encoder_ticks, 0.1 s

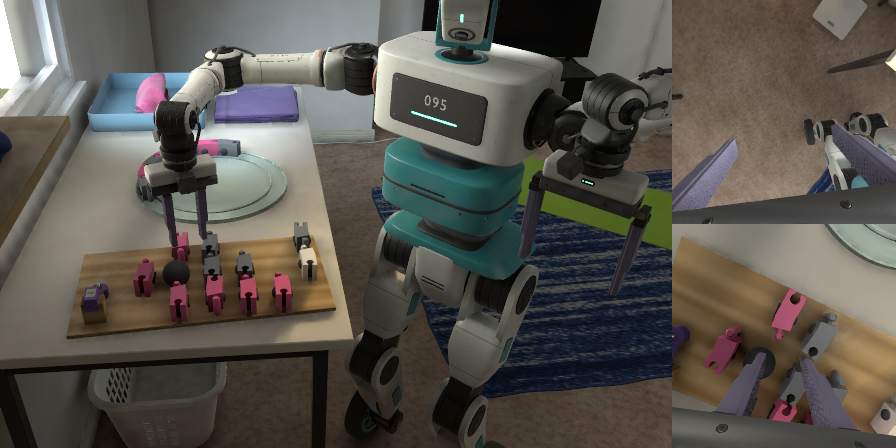R joints 82 61 -82 95 -94 91 147, 476 -353 100, 0 0 -100, -92 39 0, 50. L joints 2 119 15 122 123 -89 35, 319 353 276, 0 0 -100, 0 -100 0, 128. Torso joints 371. Base. Camera 1151 555 821, -67 -52 -53, -63 78 3
2979,2741,1114,3128,980,3087,3718,50,2075,3398,2224,3435,3453,1037,2445,128,371,0,0,2048

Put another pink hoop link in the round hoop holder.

2984,2633,1116,3031,963,3092,3790,50,2075,3398,2223,3434,3453,1037,2444,128,371,0,0,2048
